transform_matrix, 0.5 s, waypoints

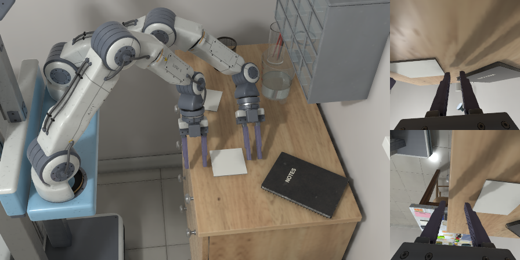R 645 -99 24, 0 -44 -90, 100 2 0, 41. L 821 -89 23, 1 -77 -64, 100 1 0, 20. Camera 551 -1013 1138, 7 68 -73, 99 -11 -1
right matrix: -0.017 1.000 0.004 0.645 0.898 0.017 -0.439 -0.099 -0.439 -0.004 -0.899 0.024; gripper: 0.041
left matrix: -0.008 1.000 0.011 0.821 0.643 0.014 -0.766 -0.089 -0.766 0.001 -0.643 0.023; gripper: 0.020

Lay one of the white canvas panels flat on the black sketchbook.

right matrix: -0.025 1.000 0.007 0.668 0.898 0.026 -0.439 -0.091 -0.439 -0.005 -0.898 0.018
left matrix: -0.005 1.000 0.006 0.811 0.642 0.008 -0.767 -0.085 -0.767 0.000 -0.642 0.017
